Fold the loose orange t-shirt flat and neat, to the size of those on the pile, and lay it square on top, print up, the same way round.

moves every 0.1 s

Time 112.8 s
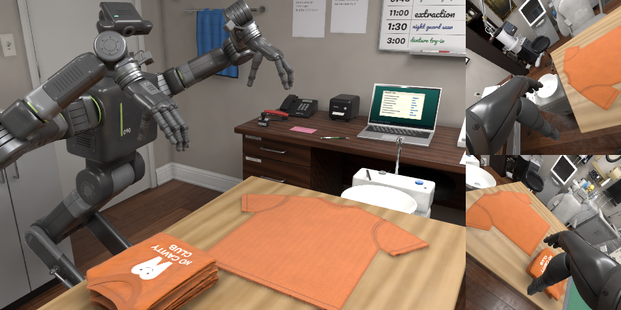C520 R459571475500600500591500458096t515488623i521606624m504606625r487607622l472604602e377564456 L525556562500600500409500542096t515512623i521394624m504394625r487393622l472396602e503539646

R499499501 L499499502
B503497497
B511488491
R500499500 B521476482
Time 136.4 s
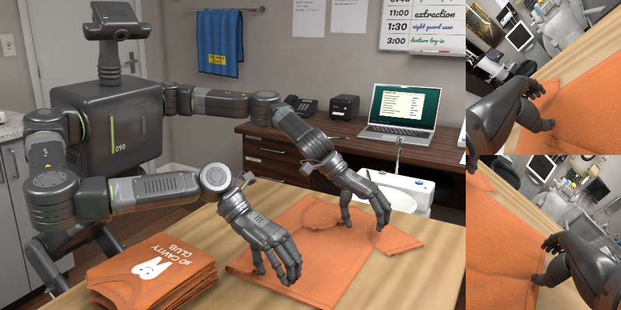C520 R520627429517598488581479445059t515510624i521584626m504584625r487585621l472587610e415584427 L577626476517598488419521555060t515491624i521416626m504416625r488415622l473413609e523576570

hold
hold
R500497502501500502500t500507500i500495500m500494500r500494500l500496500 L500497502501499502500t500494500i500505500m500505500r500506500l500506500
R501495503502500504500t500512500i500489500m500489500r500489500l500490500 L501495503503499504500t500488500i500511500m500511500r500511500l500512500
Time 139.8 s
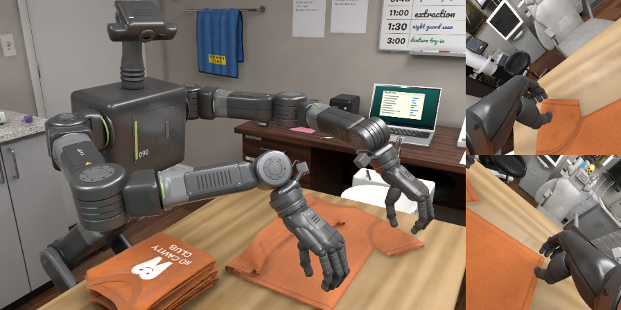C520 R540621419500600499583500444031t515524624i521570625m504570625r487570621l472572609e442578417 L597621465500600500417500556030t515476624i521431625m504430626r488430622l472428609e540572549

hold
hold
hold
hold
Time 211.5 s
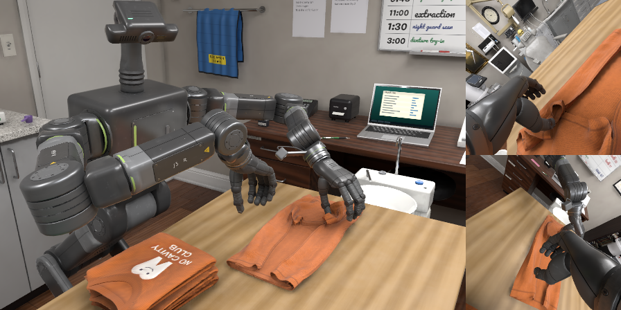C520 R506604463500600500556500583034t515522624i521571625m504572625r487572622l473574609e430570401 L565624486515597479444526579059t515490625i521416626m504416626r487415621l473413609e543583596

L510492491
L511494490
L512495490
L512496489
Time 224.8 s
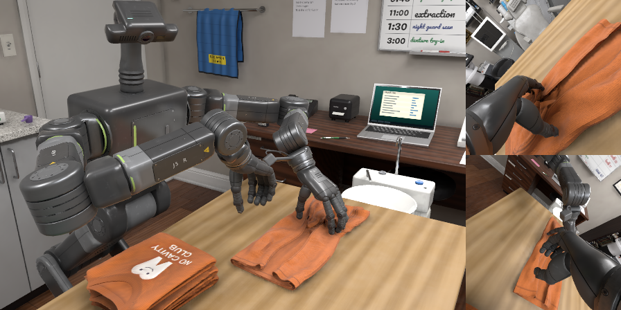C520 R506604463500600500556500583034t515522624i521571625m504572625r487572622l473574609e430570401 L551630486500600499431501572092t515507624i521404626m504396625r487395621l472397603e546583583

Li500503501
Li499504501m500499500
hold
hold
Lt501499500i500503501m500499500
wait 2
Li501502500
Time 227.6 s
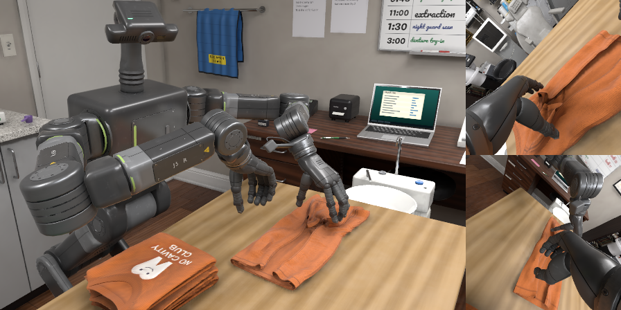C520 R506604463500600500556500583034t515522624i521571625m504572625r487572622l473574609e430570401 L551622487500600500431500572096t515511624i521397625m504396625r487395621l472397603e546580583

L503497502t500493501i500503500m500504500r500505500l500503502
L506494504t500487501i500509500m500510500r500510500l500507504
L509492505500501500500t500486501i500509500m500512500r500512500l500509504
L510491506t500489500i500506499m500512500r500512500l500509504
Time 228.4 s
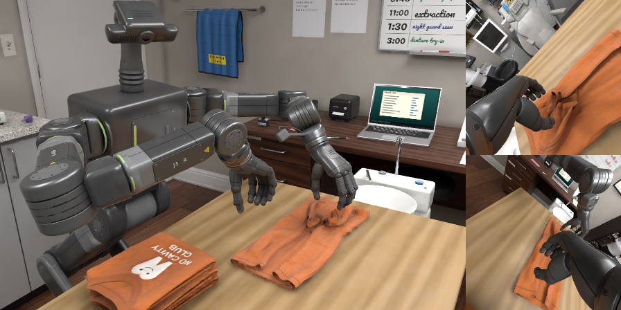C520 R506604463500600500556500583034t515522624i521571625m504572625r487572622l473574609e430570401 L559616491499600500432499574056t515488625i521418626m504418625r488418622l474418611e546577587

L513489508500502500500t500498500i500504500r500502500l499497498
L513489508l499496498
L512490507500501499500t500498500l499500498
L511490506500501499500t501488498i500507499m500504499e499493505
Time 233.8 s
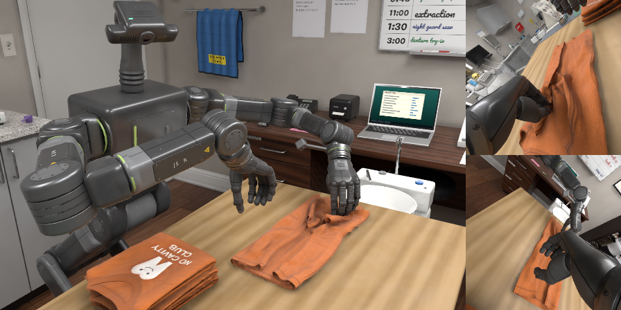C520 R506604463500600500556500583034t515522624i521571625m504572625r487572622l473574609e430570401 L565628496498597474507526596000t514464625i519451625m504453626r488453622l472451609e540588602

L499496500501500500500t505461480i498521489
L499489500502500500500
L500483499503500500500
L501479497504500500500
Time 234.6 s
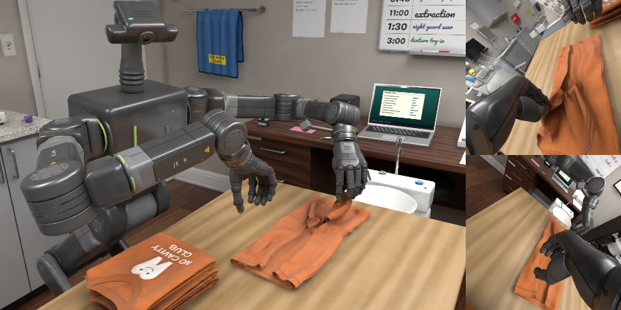C520 R506604463500600500556500583034t515522624i521571625m504572625r487572622l473574609e430570401 L568614493499599484505516599000t513459623i522452625m502452625r488453622l472451609e543582597

L510478490505496500500
L511480489505497500500e507486479
L512482490504497499500t506467482
L511485490503497499500
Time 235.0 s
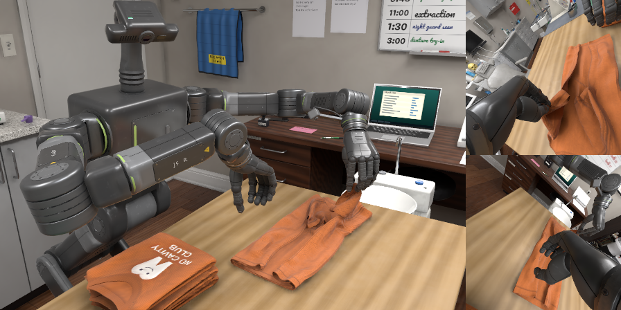C520 R506604463500600500556500583034t515522624i521571625m504572625r487572622l473574609e430570401 L572608490499599489501511599000t513459623i522452625m502452625r488453622l472451609e545577589

L508489493502498499500
hold
hold
hold
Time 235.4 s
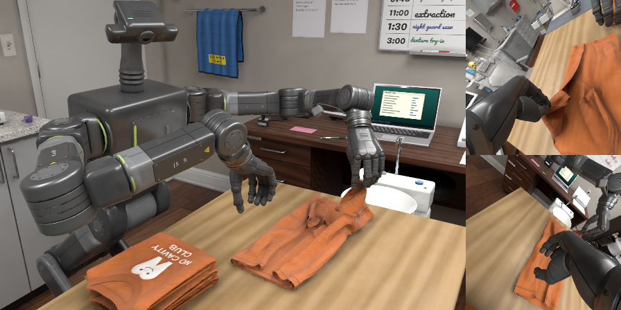C520 R506605463500600500556500583034t515522624i521571625m504572625r487572622l473574609e430570401 L574605488500600491499509600000t513459623i522452625m502452625r488453622l472451609e546575586

L499499500
hold
hold
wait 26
R505499504500503500500t500502500i500498500m500498500r500498500l500498500 L501498499501500500500
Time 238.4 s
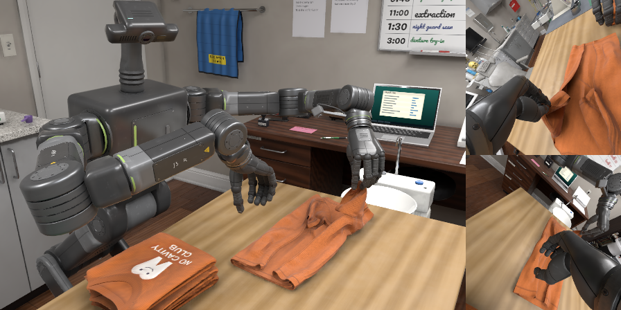C520 R506604463500600500557500582034t515522624i521571625m504572625r487572622l473574609e430570401 L575605488500600491499509600000t513459623i522452625m502452625r488453622l472451609e546575586

R511499509500507500500t500504500i500499500m500499500 L504498497
R516499512500510499500t501512497i500494499m500497499 L506498495
R518499513500512499500t500502500i500499500m500499500 L507498495501500500500
R520499515500514499500t501508498i500495499m500497499 L508497495
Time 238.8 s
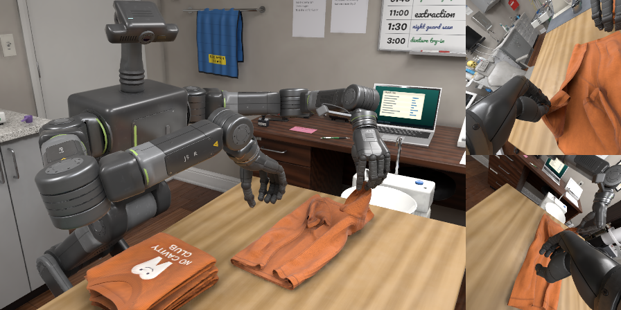C520 R513605467500600500568500573024t515529623i521568625m504569625r487570622l473572609e435568403 L578605486500600493499507600000t513459623i522452625m502452625r488453622l472451609e547575582

R522500516501515500500t499494502i500502501m500500501e521490511 L509496494501500500500
R523501516500515500500e520489511 L510497494501499500500
R525501516500516499500 L510497493
R526502517500517499500t500497500 L511497493501500499500
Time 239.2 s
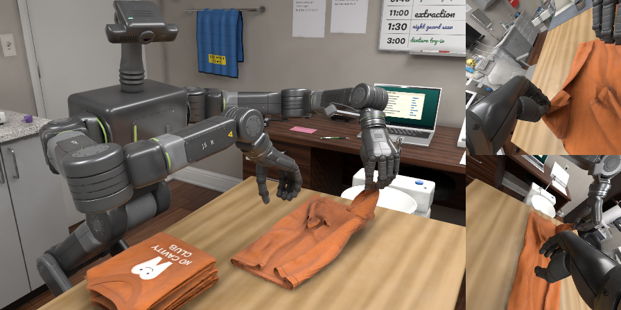C520 R523605474500600501582500557029t515525625i521569626m504569625r487570622l473572609e444564407 L582604484500600494499506600000t513459623i522452625m502452625r488453622l472451609e547574577

R526503517500518499500 L511496492502500499500
R526503516500518499500 L512496492
R526503515500518500500 L511497492502500500500
R526504515500518500500 L511497493
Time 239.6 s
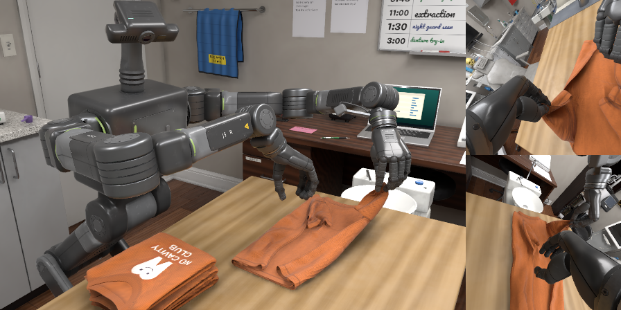C520 R535607480500600501594500534030t515524624i521569626m504569626r487570622l473572609e454562415 L587604481500600496499504600000t513459623i522452625m502452625r488453622l472451609e548573570

R526504514500518499500e525494524 L511497493
R525505513500517499500e523495524 L511496493501500499500
R524506512500516499500e522496525 L510496492502500499500
R522509511500514500500e521503524 L509497493
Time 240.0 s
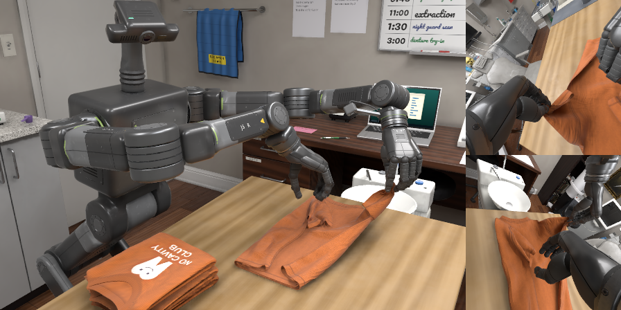C520 R545610486500600500599500512030t515524624i521569626m504569626r487570622l473572609e464560425 L592603478500600498499502600000t513459623i522452625m502452625r488453622l472451609e547571562

R521511509500513500500e519505523 L509498493
R520513508500512500500 L508498494501499500500
R518511507500511499500 L507496494
R515511506500510499500 L506497496501500499500
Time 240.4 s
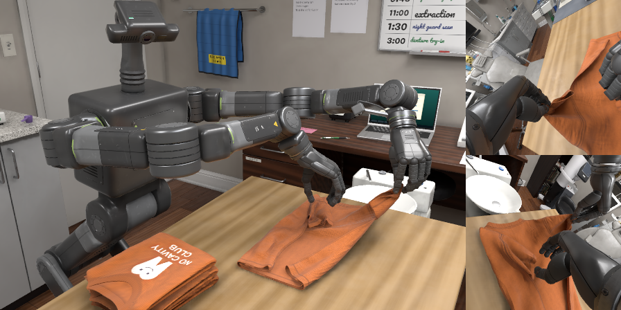C520 R554615489500600501600500495030t515524624i521569626m504569626r487570622l473572609e471562433 L596602476500600499498501600000t513459623i522452625m502452625r488453622l472451609e546569555

R512509505500508499500 L505497496501500499500
R507505503500505500500
hold
hold
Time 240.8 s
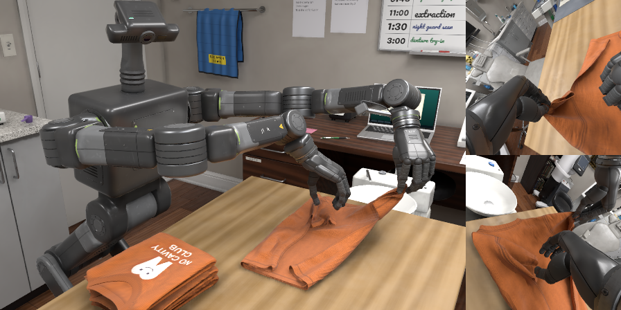C520 R557617490500600501599500489030t515524624i521569626m504569626r487570622l473572609e474563438 L597602475500600500498500600000t513459623i522452625m502452625r488453622l472451609e546568552

hold
hold
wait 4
R502502500500500501500
R506507501500500502500e506510509
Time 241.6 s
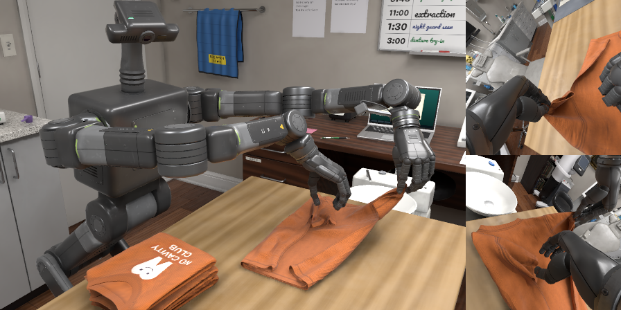C520 R557618490499600500599501489030t515524624i521569626m504569626r487570622l473572609e474564438 L597602475500600500498500600000t513459623i522452625m502452625r488453622l472451609e546568552

R508511502500500503500e508519511
R508513501500500504500
R505516500500500504500
R502515500500500503500 L498497500500500500500
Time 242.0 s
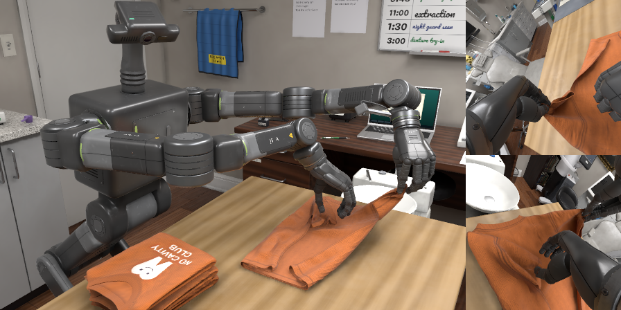C520 R560623490494600501599506489030t515524624i521569626m504569626r487570622l473572609e477570442 L597602475500600500498500600000t513459623i522452625m502452625r488453622l472451609e546568552

R499514500 L497498500
R499511500500500501500
R499507499
hold
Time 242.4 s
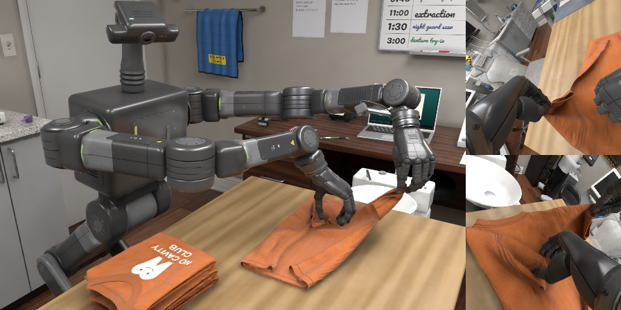C520 R560629491492600501599508489030t515524624i521569626m504569626r487570622l473572609e477573443 L597602475500600500498500600000t513459623i522452625m502452625r488453622l472451609e546568552

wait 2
R498498500
hold
Rt500505500i500494500m500495500r500494500l500495500
R498498500
R497498500501500501500t500505500i500494500m500494500r500494500
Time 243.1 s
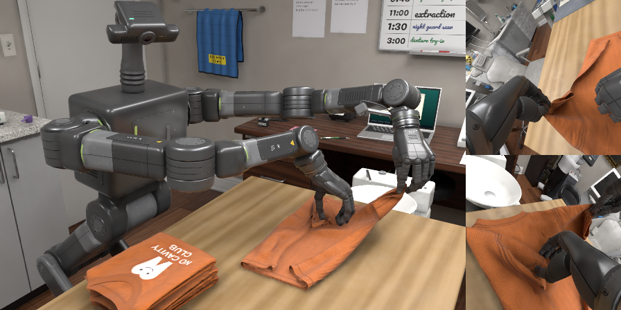C520 R560629491492600501599508489023t515527624i521565626m504566626r487566622l473568609e477573443 L597602475500600500498500600000t513459623i522452625m502452625r488453622l472451609e546568552

R496499500t500504500i500494500m500494500r500494500l500495500
Rt500504500i500494500m500494500r500494500l500495500
R497499500t500504500i500494500m500494500r500494500l500495500
R497498500t500504500i500493500m500494500r500494500l500495500
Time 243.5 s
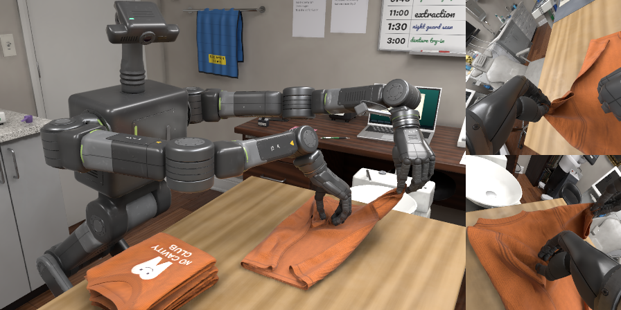C520 R560629491491600501599509489011t515532624i521558626m504559626r487559622l473563609e477573443 L597602475500600500498500600000t513459623i522452625m502452625r488453622l472451609e546568552

R497498500t500504500i500494500m500494500r500494500l500495500
R497499500t500504500i500493499m500494499r500494500l500495500
R497499500t500505500i500493499m500494500r500494500l500494500
R497499500t500505500i500494499m500494500r500494499l500494500
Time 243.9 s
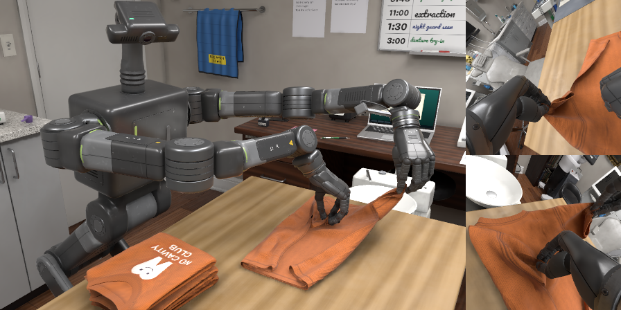C520 R559629491491600501599509489002t515535625i521552626m504552626r487552622l472557609e477573442 L597602475500600500498500600000t513459623i522452625m502452625r488453622l472451609e546568552

Rt500506500m500494500r500495499l500494500
Rt500505499i500497499m500497499l500494500
Rt501519494i499491497m501494497
Rt504533486i498484492m501490494
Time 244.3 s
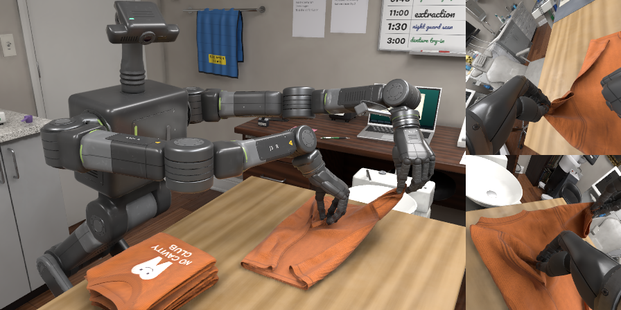C520 R559629491491600501599509489000t515535626i521550625m504550627r487547621l472550610e477573442 L597602475500600500498500600000t513459623i522452625m502452625r488453622l472451609e546568552

Rt505541479i497478489m501487493
hold
hold
hold
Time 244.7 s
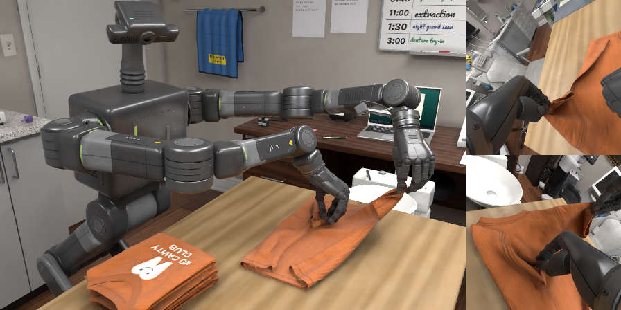C520 R559629491491600501599509489000t514538625i522549625m506550627r487547621l472548610e477573442 L597602475500600500498500600000t513459623i522452625m502452625r488453622l472451609e546568552

R498493501500500499500t506539479
R498486502
R497481503499500498500
R496479505499500498500
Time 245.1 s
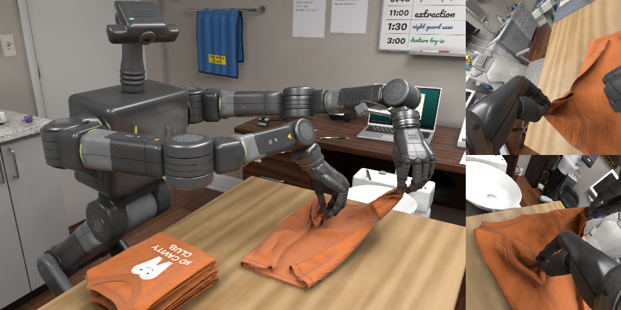C520 R558624491492600501599508489000t514538625i522549625m506550627r487547621l472548610e477571442 L597602475500600500498500600000t513459623i522452625m502452625r488453622l472451609e546568552

R495479507499499497500
R494478509500498497500e499487500
R492479512500497497500
R490479513500497497500
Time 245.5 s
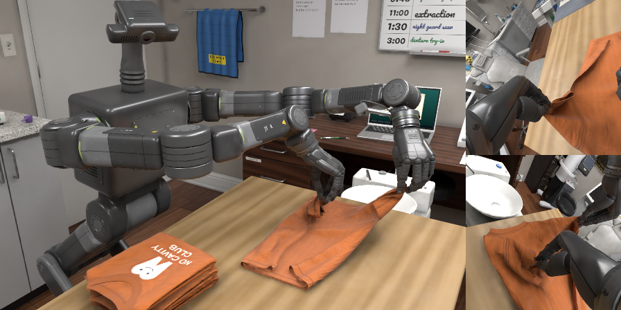C520 R556615496497600500600503492000t514538625i522549625m506550627r487547621l472548610e476566442 L597602475500600500498500600000t513459623i522452625m502452625r488453622l472451609e546568552

R488483515500498498500
R488484515500498498500
R488487514500498498500
R490490512500498498500
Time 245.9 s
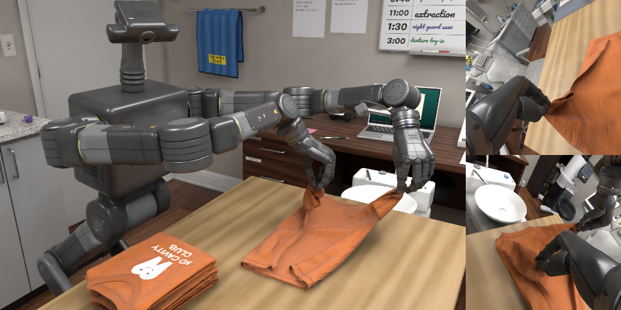C520 R552610502500600500600500495000t514538625i522549625m506550627r487547621l472548610e476562442 L597602475500600500498500600000t513459623i522452625m502452625r488453622l472451609e546568552

R493494507
hold
hold
hold
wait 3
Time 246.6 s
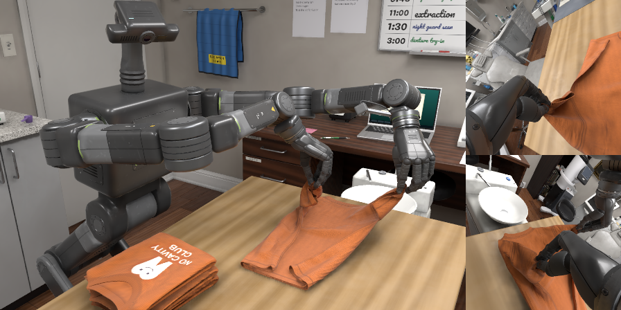C520 R551609503500600500600500496000t514538625i522549625m506550627r487547621l472548610e476562442 L597602475500600500498500600000t513459623i522452625m502452625r488453622l472451609e546568552

R494493503500497500500
R489488506500493500500 L499499501
R484485508500491500500 L499499502
R482485510500489500500e495493493 L499499502
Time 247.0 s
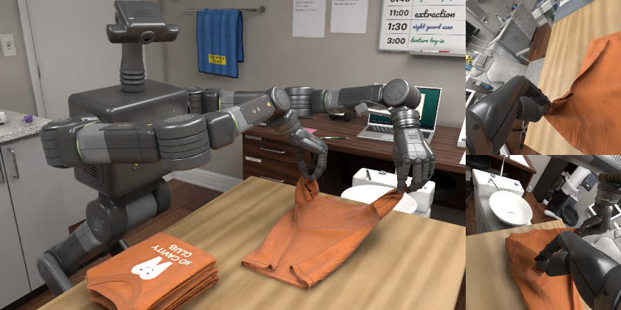C520 R547605505500600500600500505000t514538625i522549625m506550627r487547621l472548610e475560441 L597602475500600500498500600000t513459623i522452625m502452625r488453622l472451609e546568552

R480487512500488500500e495494493 L499499502
R478490513500487500500e496495494 L499499503
R476495514500488500500 L499499503
R476497514500489500500 L499499502
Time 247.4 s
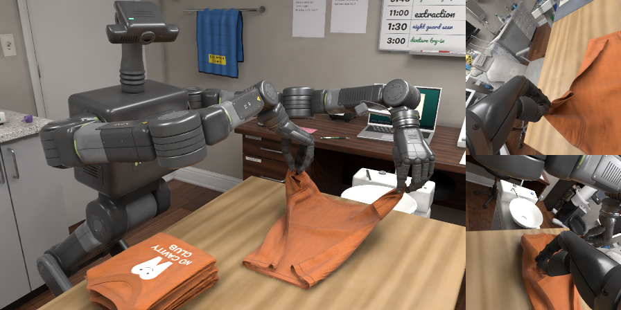C520 R539602511500600499598500522000t514538625i522549625m506550627r487547621l472548610e473558438 L598602476500600500498500600000t513459623i522452625m502452625r488453622l472451609e546569553

R477500514501490501500 L500499502500501500500
R479501513501491501500
R481503512500492500500 L499499502
R484502510500494500500
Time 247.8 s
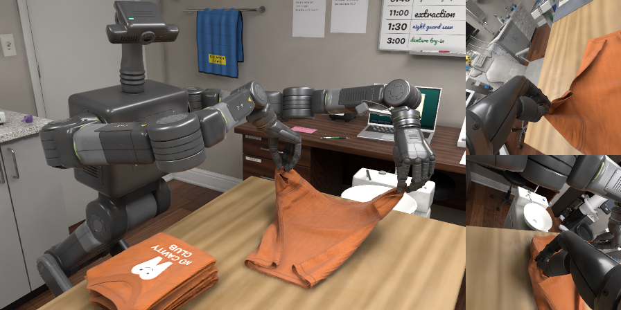C520 R531603516500600500594500534000t514538625i522549625m506550627r487547621l472548610e472559437 L598603477500600500499500600000t513459623i522452625m502452625r488453622l472451609e546569553

R490501506
R495500502500499500500
hold
hold
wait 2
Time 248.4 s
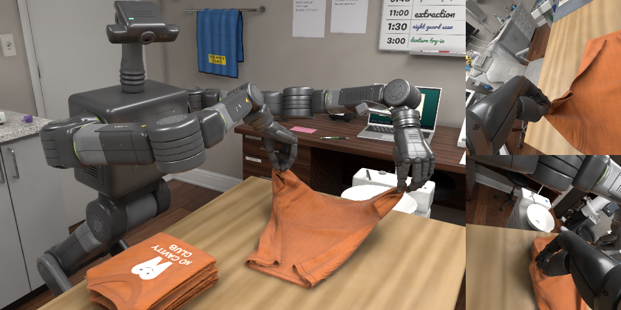C520 R529603517500600500594500535000t514538625i522549625m506550627r487547621l472548610e472560437 L598603477500600500499500600000t513459623i522452625m502452625r488453622l472451609e546569553

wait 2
R504497497500502500500 L498501502
R509496493500504501500 L497503503
R514495490500506502500 L497505504
R515496489499507502500e501494504 L497506504
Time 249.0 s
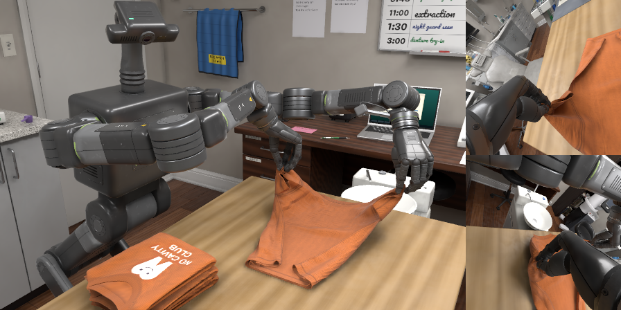C520 R532603515499600500595501532000t514538625i522549625m506550627r487547621l472548610e473559437 L598604478500600500499500600000t513459623i522452625m502452625r488453622l472451609e546570555

R517496487499508502500e501489506 L497507504500499500500
R518497486499509502500e501490506 L496506504
R519499485500509503500e503496507 L496505504
R520502485500509503500 L497504503
